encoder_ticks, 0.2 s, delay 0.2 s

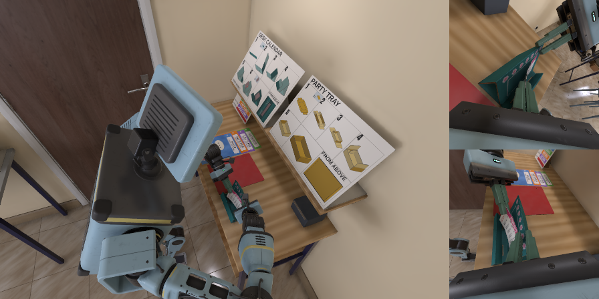R joints 114 36 -109 112 89 -18 144, 459 17 112, 11 79 -60, 94 12 33, 9. L joints 63 59 -60 131 -118 40 18, 411 109 84, 31 -72 -62, -76 -58 30, 0. Torso joints 396. Base. Camera 254 -513 1106, 13 65 -75, 98 -20 0
3348,2460,802,3326,3059,1840,3688,9,2766,2720,1363,3538,704,2507,2250,0,396,0,0,2048

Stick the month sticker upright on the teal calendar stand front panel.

3349,2458,800,3325,3058,1836,3690,9,2730,2668,1389,3601,452,2656,2521,0,395,0,0,2048
